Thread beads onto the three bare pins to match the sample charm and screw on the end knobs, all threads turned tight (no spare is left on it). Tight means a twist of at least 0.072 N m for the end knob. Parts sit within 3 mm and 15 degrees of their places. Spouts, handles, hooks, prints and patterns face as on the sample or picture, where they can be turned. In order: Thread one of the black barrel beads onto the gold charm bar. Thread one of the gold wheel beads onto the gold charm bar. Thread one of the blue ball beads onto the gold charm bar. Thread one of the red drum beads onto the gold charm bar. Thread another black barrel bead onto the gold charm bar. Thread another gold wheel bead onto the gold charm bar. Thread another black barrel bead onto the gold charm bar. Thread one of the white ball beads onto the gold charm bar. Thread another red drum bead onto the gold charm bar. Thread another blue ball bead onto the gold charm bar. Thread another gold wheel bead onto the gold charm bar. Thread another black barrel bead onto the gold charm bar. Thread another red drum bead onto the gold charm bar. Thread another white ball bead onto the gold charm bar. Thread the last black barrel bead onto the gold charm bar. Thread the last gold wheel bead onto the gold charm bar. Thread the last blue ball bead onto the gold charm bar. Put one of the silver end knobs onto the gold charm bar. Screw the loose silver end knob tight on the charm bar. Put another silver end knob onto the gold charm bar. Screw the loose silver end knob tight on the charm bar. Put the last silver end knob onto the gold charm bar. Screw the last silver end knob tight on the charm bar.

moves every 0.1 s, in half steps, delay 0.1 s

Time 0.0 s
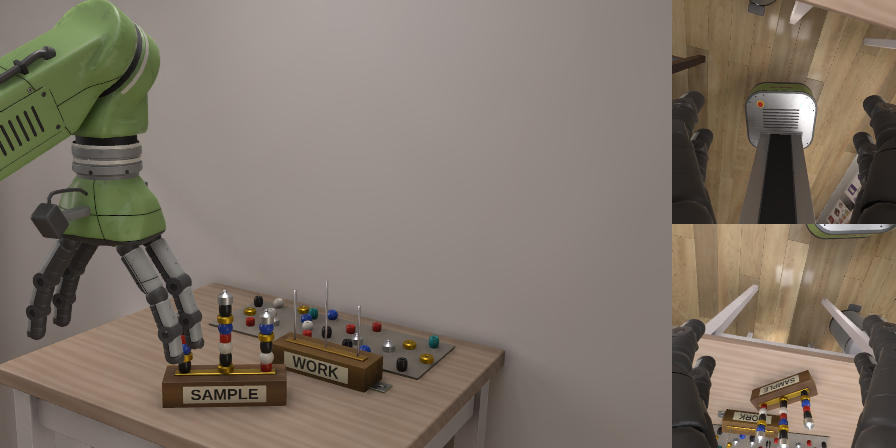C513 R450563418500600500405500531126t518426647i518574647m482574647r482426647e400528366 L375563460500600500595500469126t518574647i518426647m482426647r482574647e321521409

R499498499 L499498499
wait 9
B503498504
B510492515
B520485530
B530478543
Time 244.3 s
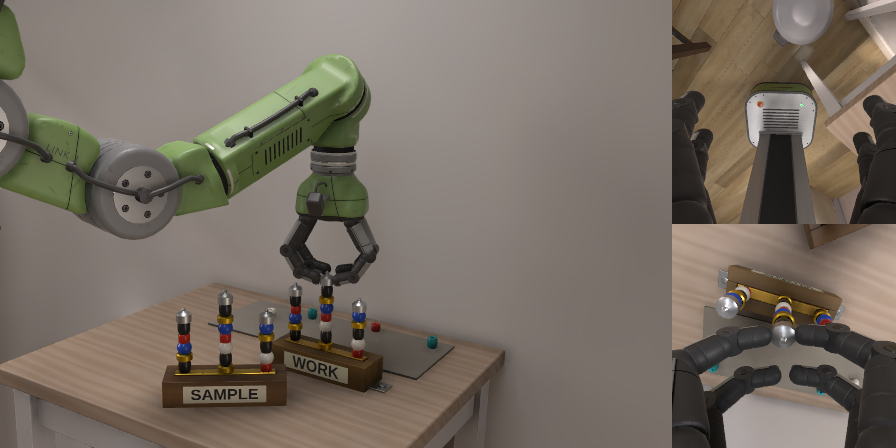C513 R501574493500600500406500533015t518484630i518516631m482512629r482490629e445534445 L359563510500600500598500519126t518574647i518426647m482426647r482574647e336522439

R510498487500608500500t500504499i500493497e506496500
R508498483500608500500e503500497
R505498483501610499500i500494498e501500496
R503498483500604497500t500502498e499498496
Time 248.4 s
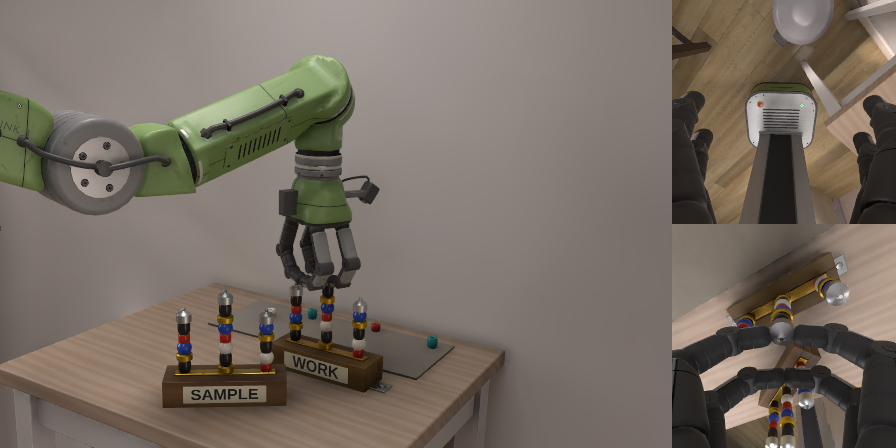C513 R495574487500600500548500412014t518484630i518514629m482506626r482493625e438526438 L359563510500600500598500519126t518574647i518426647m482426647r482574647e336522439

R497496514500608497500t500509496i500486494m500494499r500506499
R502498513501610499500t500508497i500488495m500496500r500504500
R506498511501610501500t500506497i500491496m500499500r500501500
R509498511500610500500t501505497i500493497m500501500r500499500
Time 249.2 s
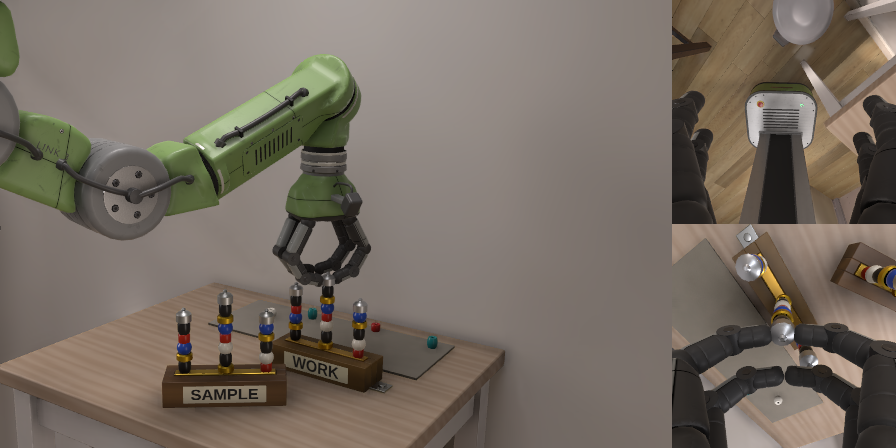C513 R497574493500600500408500460014t519485630i518515631m482508628r482491628e443533443 L359563510500600500598500519126t518574647i518426647m482426647r482574647e336522439

R517498497501610499500t500501500e511502506
R515498493500610500500t500502499i500495498m500500501e509500503
R514498488500608500500r500500499e509500503
R513498487500608500500m500499499e506500500
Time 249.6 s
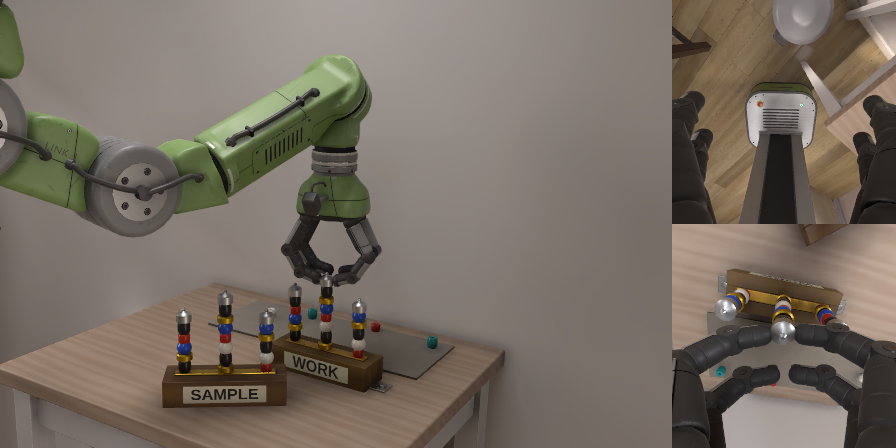C513 R501574493500600500409500541015t519484631i518515631m482511630r482488630e445533444 L359563510500600500598500519126t518574647i518426647m482426647r482574647e337522440

R510498484500610500500r500501499e503500497
R505498483500610500500t500503499i500494498m500499499e500500494
R503498483500604500500t500504498i500494497m500498499r500502499e497502494
R500498489500576500500e497502494
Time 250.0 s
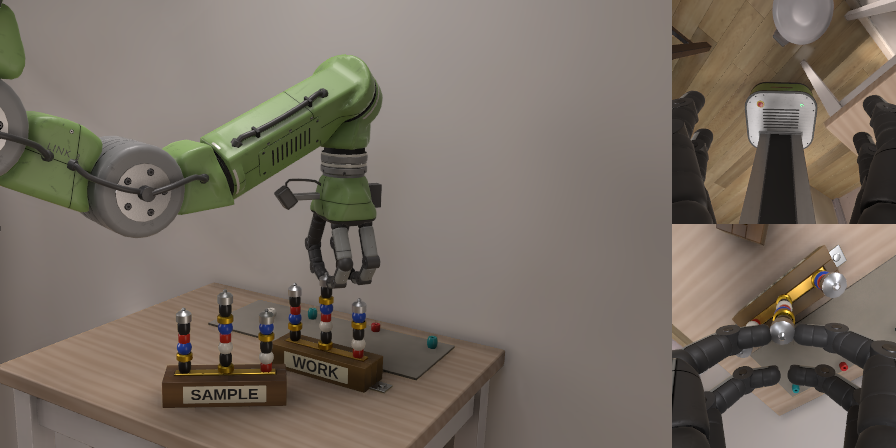C513 R504574490500600500469500595015t519484631i518515631m482510629r482489629e446533444 L359563510500600500598500519126t518574647i518426647m482426647r482574647e337522440

R498498493500542500500t500503498i500495498
R499498496500518500500t500501499i500498499m500501500r500499500
R497498497500508500500t500499500i500501500
Rt500499500m500503501r500497501
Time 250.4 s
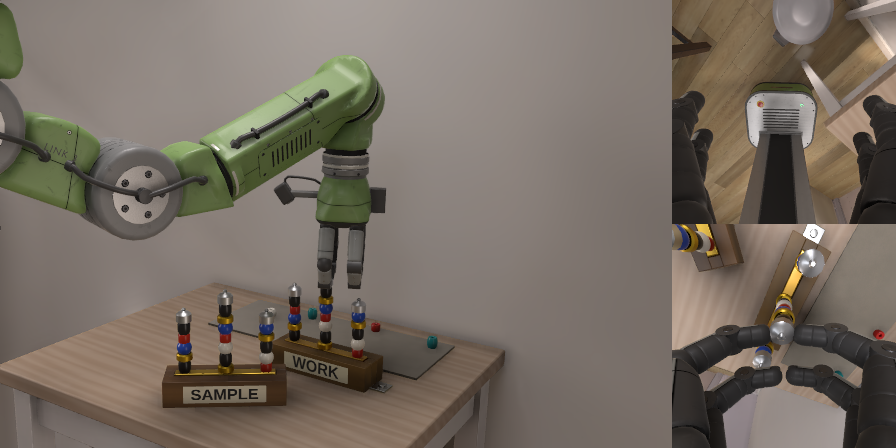C513 R504574489500600500508500600015t519484631i518514631m482509629r482490628e446533443 L359563510500600500598500519126t518574647i518426647m482426647r482574647e337522440

Rt500498500i500502500m500503501r500497501
Rt500498500i500503500m500504500r500496500
Rt500495501i500505500m500507500r500493500
Rt500497500m500507501r500493501
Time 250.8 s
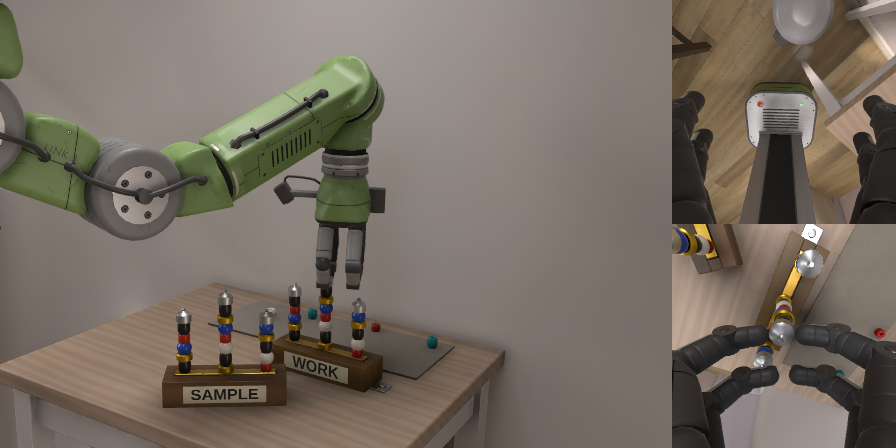C513 R504574489499600500509500600019t519481631i518517631m482512629r482487629e446534443 L359563510500600500598500519126t518574647i518426647m482426647r482574647e337522440

Rt500499500m500506502
R500498497501492499500m500504501
R499498499501482499500r500498501
R496498504500452500500r500499501
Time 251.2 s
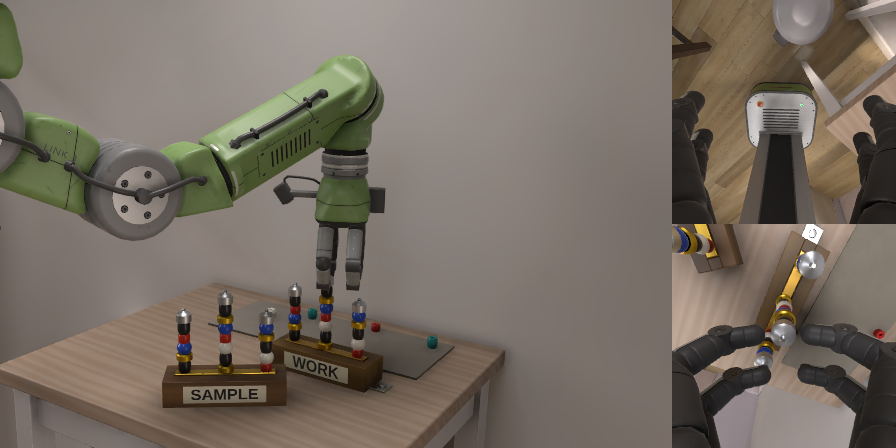C513 R504574489500600500507500600026t519479631i518521631m482519630r482481630e446534443 L359563510500600500598500519126t518574647i518426647m482426647r482574647e337522440

R494498511500416500500
R493498513500396500500
R489498511500392500500
R487498510500390500500
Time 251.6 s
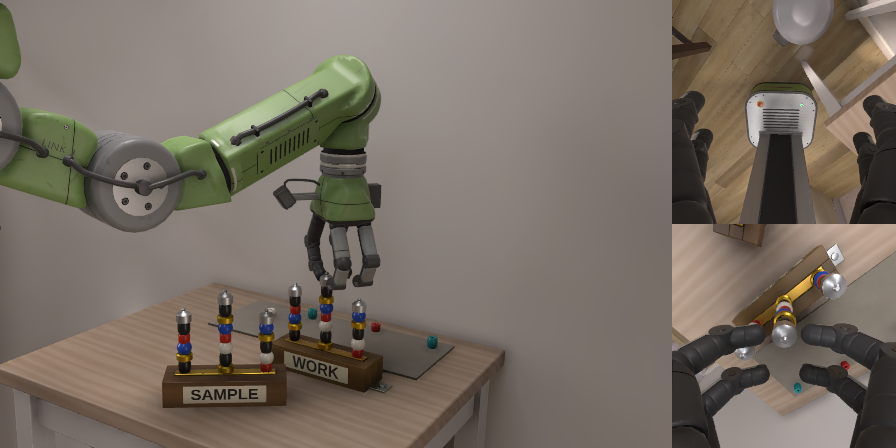C513 R503574491500600500453500588026t519479631i518521631m482520630r482480631e445531444 L359563510500600500598500519126t518574647i518426647m482426647r482574647e337522440

R485498507500390500500
R483498503500392500500
R482498502501392499500
R482498499500392500500
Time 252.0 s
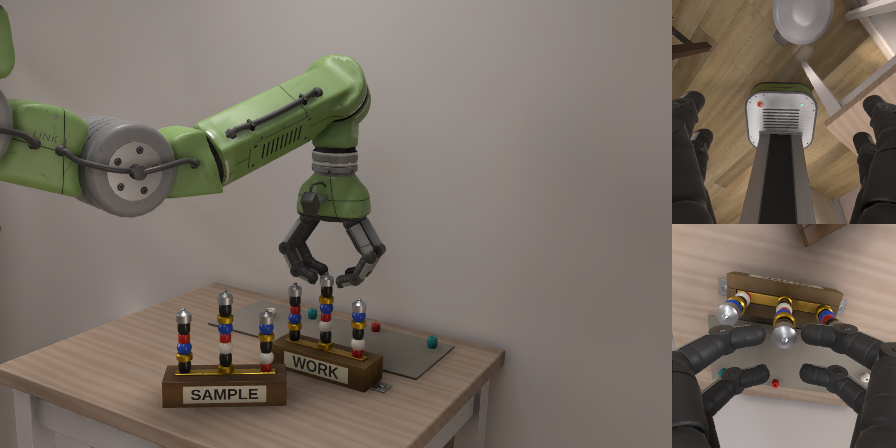C513 R500574493500600499403500524026t519479631i518521631m482520630r482480631e443527443 L359563510500600500598500519126t518574647i518426647m482426647r482574647e337522440

R483498495500390500500
R484498490500390500500
R484498487500392500500e490504490 Le501498501
R487498485500392500500e491510492
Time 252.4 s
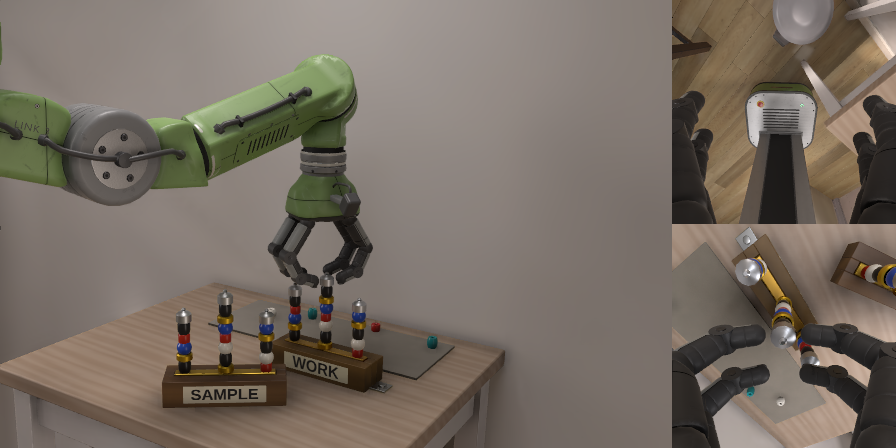C513 R497574493500600500417500444026t519479631i518521631m482520630r482480631e440524441 L359563510500600500598500519126t518574647i518426647m482426647r482574647e337522440

R490498485500390500500e491510492 Le500498500
R494498483500390500500e494504492
R497500480499392501500t500502499i500498499m500499500r500501500e496500493
R500498480499392501500t500506499i500495499m500495500r500505500e497504494 Le500498500
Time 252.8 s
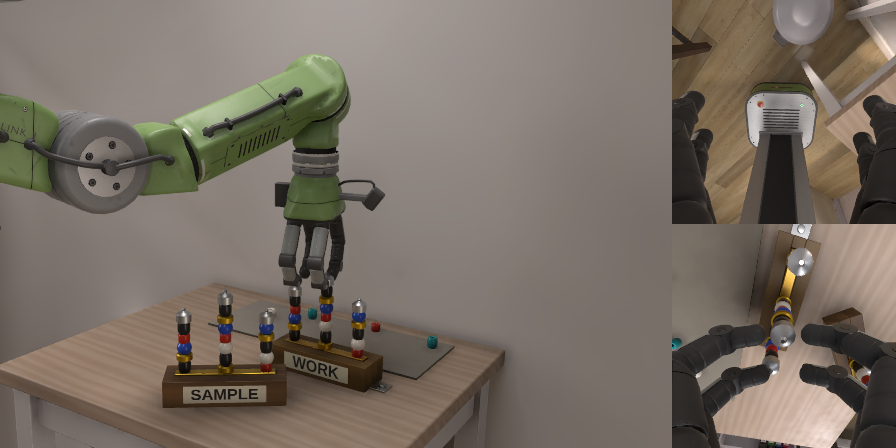C513 R495574490501600500486500401026t519479631i518521631m482520630r482480631e438526439 L359563510500600500598500519126t518574647i518426647m482426647r482574647e337522440

R503498483500392500500i500495500e497498494
R504498487501416501500i500495500m500495500r500505500e497490494
R503498491500452500500t500498500i500498500m500498500r500502500e500488497 Le500506503
R499500496500486500500t500503497i500491495m500492495r500508495
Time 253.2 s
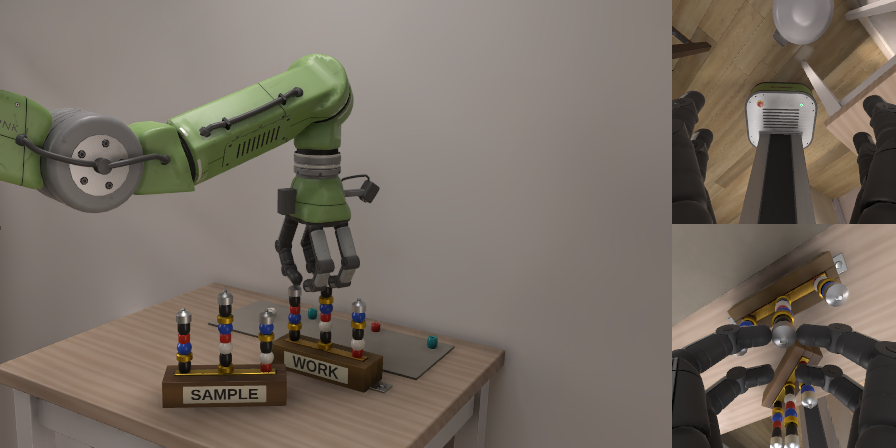C513 R495573486500600500557500418017t519484630i518517631m482516630r482484631e437525437 L359563510500600500598500519126t518574647i518426647m482426647r482574647e336521439

R496498499500510500500t500509494i500484490m500485490r500515490
R496496504500546500500t500512493i500481488m500483489r500518489
R494496511501584499500t499510494i500484490m500490494r500511494
R495496514501604499500t499512495i500483491m500492498r500508497
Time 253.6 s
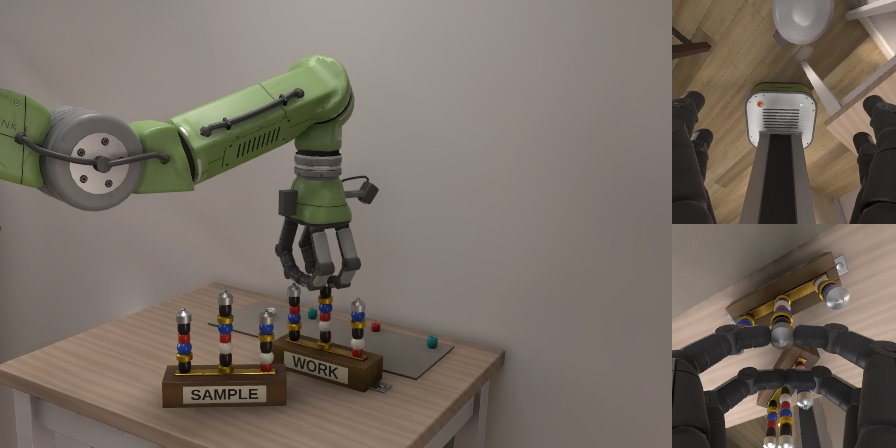C513 R495574487500600500550500413014t519484629i518514629m482506624r482494625e437525438 L359563510500600500598500519126t518574647i518426647m482426647r482574647e337522440

R496496513500608500500t500510495i500485492m500493498r500507498
R499498513500608500500t500509496i500486493m500495499r500505498
R503498514500610500500t500506497i500489494m500498500r500502499
R507498513500610500500t500504498i500492496m500501501r500500501
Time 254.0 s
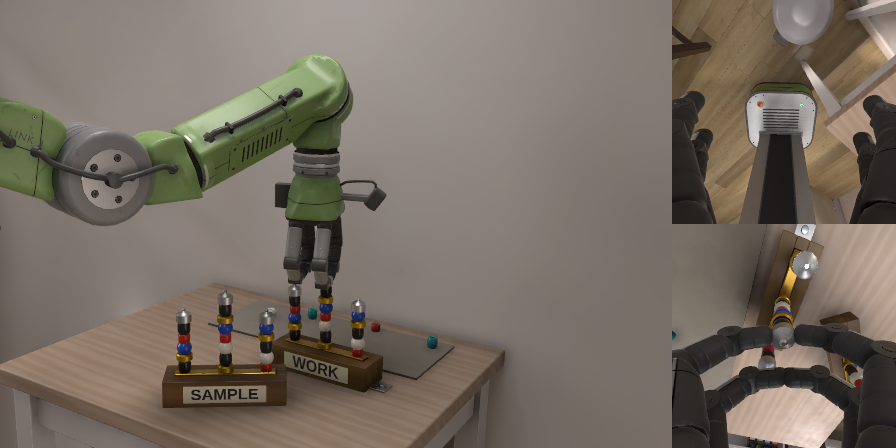C513 R495574490500600500472500404013t519485630i518515630m482506626r482494627e439530440 L359563510500600500598500519126t518574647i518426647m482426647r482574647e337522440

R509498511500608500500t500503499i500494498m500503502r500498502
R510498507500608500500t500502499i500496498m500504502r500497502
R513498504500608497500i500497499m500504502r500496502e514506511
R514498500499608499500t500501499r500496501e511498508
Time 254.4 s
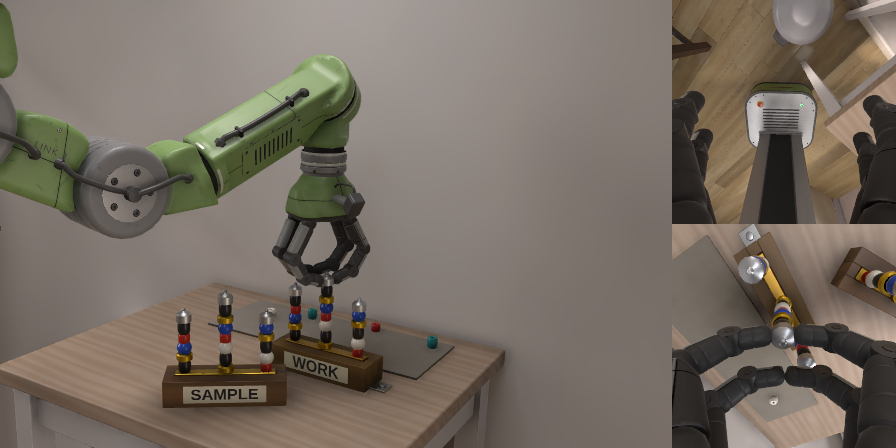C513 R497574493500600500410500456014t518485630i518515631m482508628r482492628e443534443 L359563510500600500598500519126t518574647i518426647m482426647r482574647e336522440

R514498497500608500500i500498499m500503501e511498506
R514498494501608499500e510498504
R514498491501608499500t500502499i500496498m500501500e509500503
R514498488500608500500t500503499i499494497m500498499r500502499e506500500
